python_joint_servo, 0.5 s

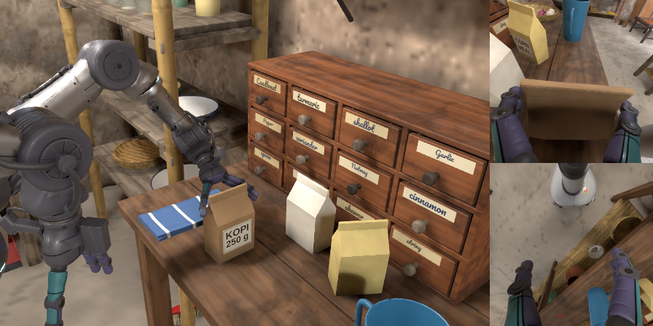R joints 154 10 50 102 -27 -70 -35, 272 -36 1011, 0 0 -100, 0 100 0, 83, tips 0 -50 96, 8 49 97, -8 49 97. L joints 142 44 -30 92 -120 62 131, 352 345 886, 59 -63 -50, -72 -70 3, 83, tips 0 58 91, 8 -57 92, -8 -58 92. Torso joints 245. Camera 498 -345 1349, -15 87 -47, 99 17 0
right.servo_j([2.695, 0.178, 0.872, 1.780, -0.480, -1.227, -0.606])
right.gripper.move(0.083)
right.move_thumb(0.000, -0.050, 0.096)
right.move_index(0.008, 0.049, 0.097)
right.move_middle(-0.008, 0.049, 0.097)
left.servo_j([2.474, 0.769, -0.524, 1.601, -2.094, 1.084, 2.286])
left.gripper.move(0.083)
left.move_thumb(0.000, 0.058, 0.091)
left.move_index(0.008, -0.057, 0.092)
left.move_middle(-0.008, -0.058, 0.092)
torso.move(0.245)

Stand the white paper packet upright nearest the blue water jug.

right.servo_j([2.694, 0.178, 0.871, 1.779, -0.480, -1.226, -0.606])
left.servo_j([2.706, 0.686, -0.753, 1.718, -2.017, 1.073, 2.350])
left.move_thumb(0.000, 0.056, 0.092)
left.move_index(0.008, -0.056, 0.093)
left.move_middle(-0.008, -0.056, 0.094)
